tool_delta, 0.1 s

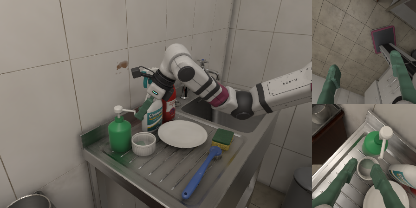R -41 321 604, -49 86 11, 22 -1 98, 29. L 332 127 -56, 0 100 0, -10 0 99, 100. Camera 499, 0 44 90, 100 -1 0

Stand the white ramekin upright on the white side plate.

R462493530501495499507 L501500501
